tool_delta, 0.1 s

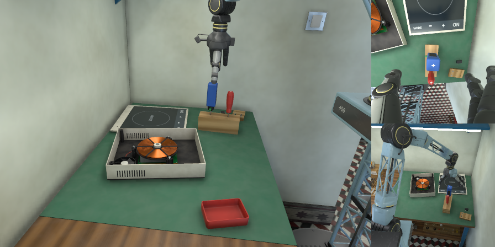R 147 280 1126, 2 100 4, 20 -4 98, 152, tips 0 -90 177, 30 122 159, 0 90 178, -30 122 159. Base. Camera 557, 2 43 90, 100 -4 0

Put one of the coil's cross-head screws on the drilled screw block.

R501498500500500499500t500499499i500503497m500499500r500502499 B500500500
